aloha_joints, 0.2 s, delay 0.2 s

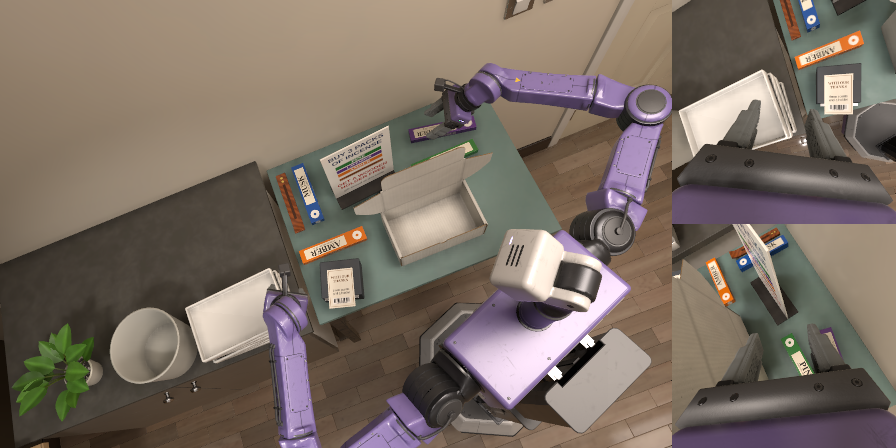R joints 110 71 69 105 95 58 -37, 568 -249 271, 40 49 -77, 77 -64 -1, 60. L joints 146 92 48 127 60 89 -42, 475 344 307, 48 -12 -87, -71 -64 -31, 60. Torso joints 820. Base. Camera 88 268 1488, 34 -10 -93, -65 -74 -16
[2.543, 1.608, 0.841, 2.209, 1.043, 1.546, -0.729, 0.64, 1.925, 1.231, 1.207, 1.838, 1.654, 1.008, -0.653, 0.64, 0.820, 0.000, 0.000, 0.000]

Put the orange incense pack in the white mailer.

[2.299, 1.224, 0.789, 2.008, 1.510, 1.096, -0.850, 0.64, 1.710, 1.193, 1.195, 1.543, 1.910, 0.945, -1.130, 0.64, 0.820, 0.000, 0.000, 0.000]
